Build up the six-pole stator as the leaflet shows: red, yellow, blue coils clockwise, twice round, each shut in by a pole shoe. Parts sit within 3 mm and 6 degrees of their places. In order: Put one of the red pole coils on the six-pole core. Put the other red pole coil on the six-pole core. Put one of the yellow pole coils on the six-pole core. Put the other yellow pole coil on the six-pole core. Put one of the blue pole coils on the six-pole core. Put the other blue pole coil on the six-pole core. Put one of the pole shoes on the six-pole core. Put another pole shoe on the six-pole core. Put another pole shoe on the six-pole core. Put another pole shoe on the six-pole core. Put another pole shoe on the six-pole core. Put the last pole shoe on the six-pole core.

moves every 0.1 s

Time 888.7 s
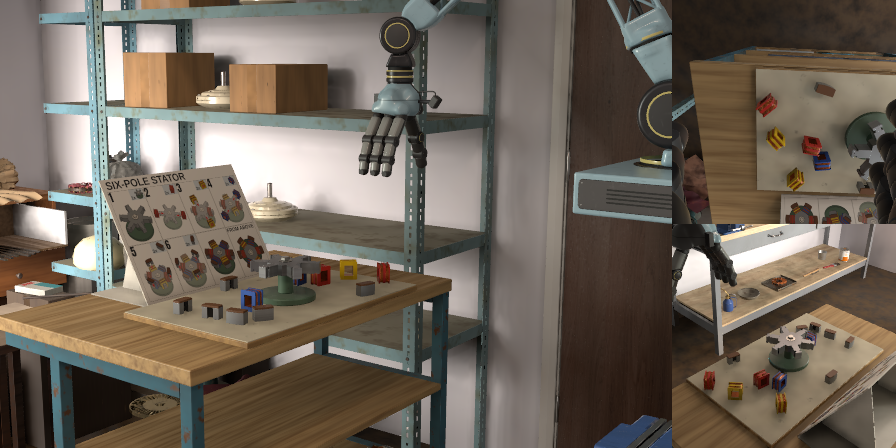C510 R534555778500600500439500421152t500408676i530590678m500590678r470590678e621414756

hold
Ri500503499r500503499
Ri500513494r500513494
Ri500520490r500520490
Ri500527483r500527483
Ri500521485r500521485
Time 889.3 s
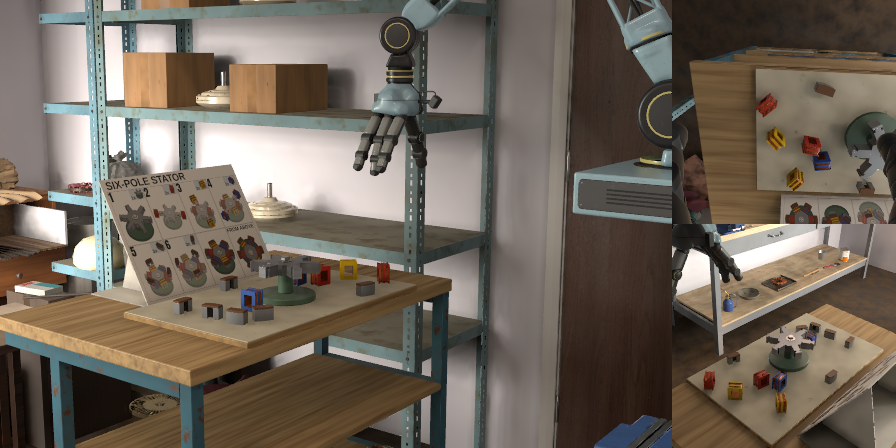C510 R534555778500600500439500421152t500407676i530615665m500590678r470615665e621414756

Ri500513490r500513490
Ri500507494r500507494
hold
hold
R499500500500503500500t500504500m500497500
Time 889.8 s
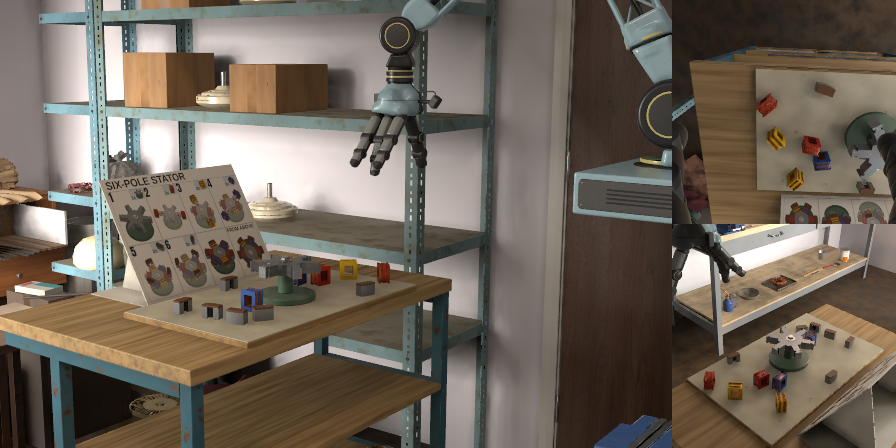C510 R534555778500600500439500421152t500408676i530623659m500590678r470623659e621414756

R496500501500509500500t500507500i500502498m500493500r500502498
R492500502500516500500t500510500m500490500
R489500504499522501500t500510499m500490499
R488500504499526501500t500509499m500490499
R487500504500528501500t500508500m500490500
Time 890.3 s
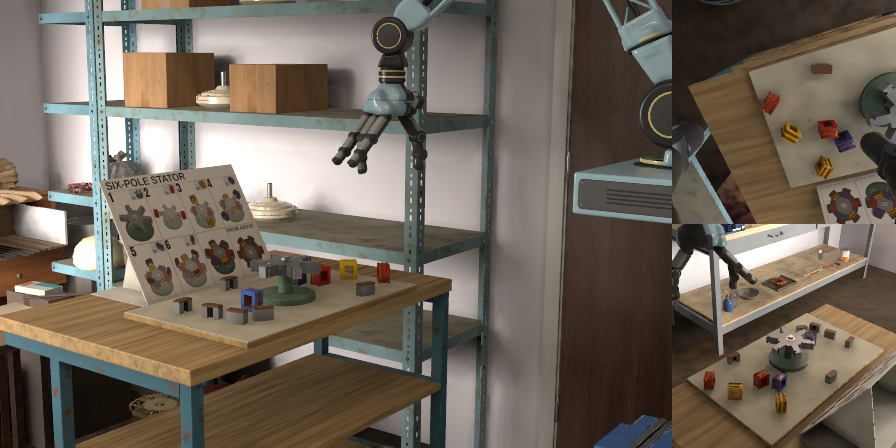C510 R529555779500600499417499445131t500421676i530622660m500575678r470622660e617415755

R486499503500529501500t500507500m500490500
R486500503499529501500t500506500m500490500
R486500504499528501500t500507500m500489500
R486500504500528501500t500508500m500489500
R486499503501529501500t500508499m500489500
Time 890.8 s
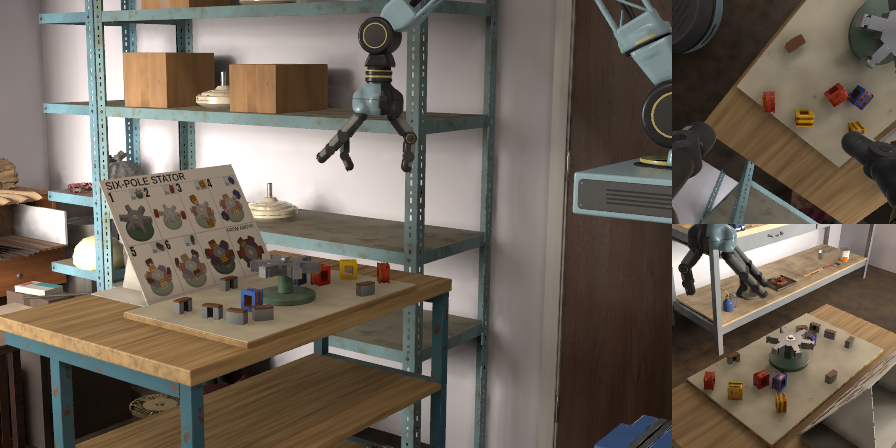C510 R520555781498600500400498503102t500432676i530622660m500557678r470622660e611418752

R487500503501529501500t500508499m500489500
R486500504500529501500t500508500m500489500
R486500504500529502500t500509500m500489500
R486500504501528502500t500510500m500489500
R486500503501528501500t500510500m500495500
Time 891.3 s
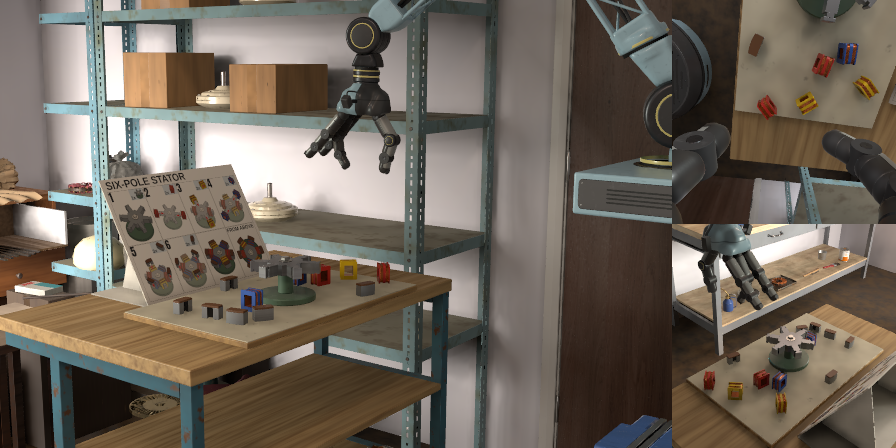C510 R513555783496600502417496555073t500445676i530622660m500541678r470622660e605420748

R486501503501529501500t500509500m500495500
R485501504501529501500t500510500m500496500
R486503503501529501500t500511500
R486507503501528501500t500501500
R486511504501528500500t500508499i500501499m500486497r500501499
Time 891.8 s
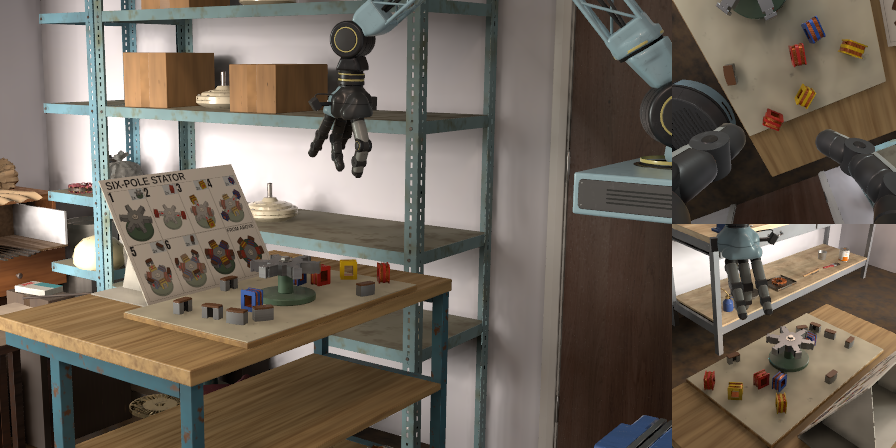C510 R505558785497600505459494591058t500455676i530622660m500536678r470622660e596425742

R486515504501529500500t500502500i500503497m500499500r500503497
R485520504502529501500t500505500m500503501
R486525503502528501500i500505496r500505496
R487530503501526500500
R489533503501523500500i500503497m500501500r500503497
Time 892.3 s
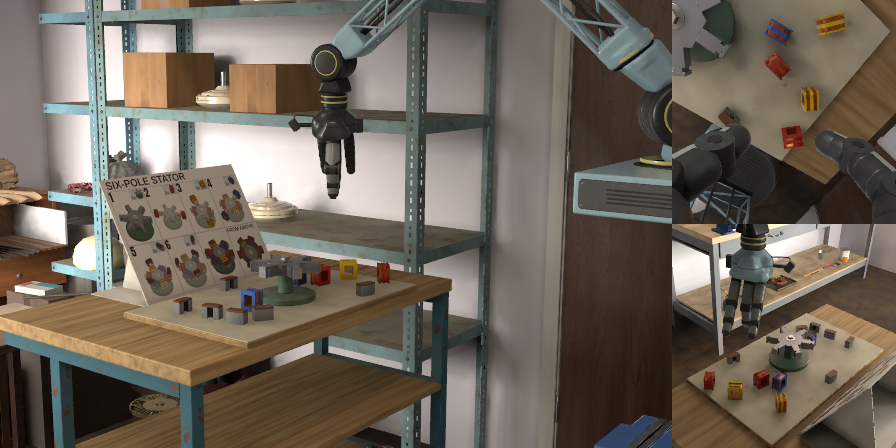C510 R497571787502600508511492599053t500460676i530625657m500536678r470625657e583436737

R490535503501520500500t500501500
R491534502501519501500
R491535502501519501500
R491535503501518500500
R491535502501518500500
